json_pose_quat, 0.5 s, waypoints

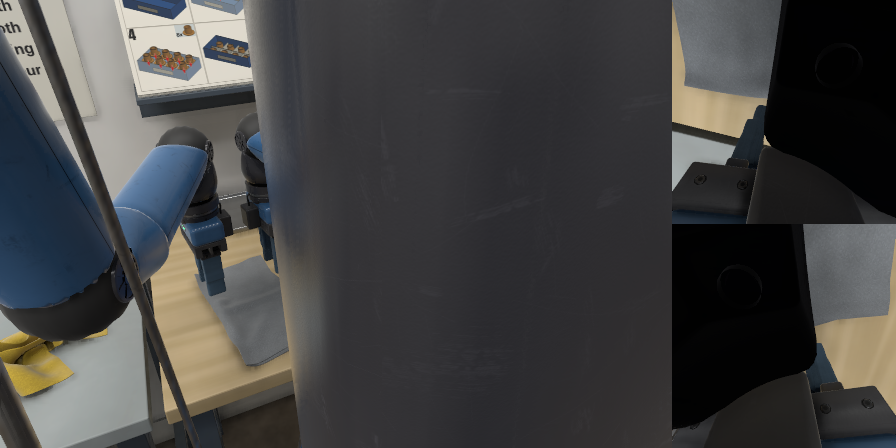R 475 -53 78, -1 0 -100, 99 14 -1, 39. L 461 63 78, 1 1 -100, -99 -14 -1, 38. Base. Camera -201 89 500, 83 -32 -47, -38 -92 -5
{"right": {"position": [0.475, -0.053, 0.078], "rotation": [0.004, -0.655, -0.756, 0.002], "gripper": 0.039}, "left": {"position": [0.461, 0.063, 0.078], "rotation": [0.004, -0.755, 0.656, -0.001], "gripper": 0.038}, "base": [0.000, 0.000, 0.000]}

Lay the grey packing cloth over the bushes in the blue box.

{"right": {"position": [0.479, -0.054, 0.015], "rotation": [-0.002, -0.644, -0.765, 0.001]}, "left": {"position": [0.459, 0.059, 0.016], "rotation": [0.001, -0.765, 0.644, -0.002]}}
